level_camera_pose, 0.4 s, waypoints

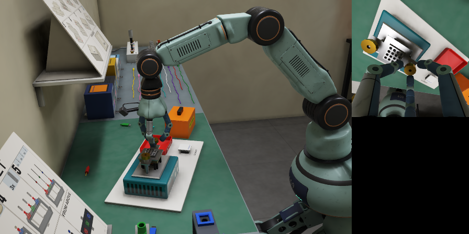R -90 522 966, 0 100 1, 16 -1 99, 35, tips 0 -26 146, 22 13 147, -22 13 146. Base. Camera 1469, -2 42 91, 100 4 0
R477631492500600501516499599035t500500500i500500500m500500500 B500500500

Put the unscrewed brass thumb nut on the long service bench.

R477631491500600501580500560023t500507500i494496500m505497500
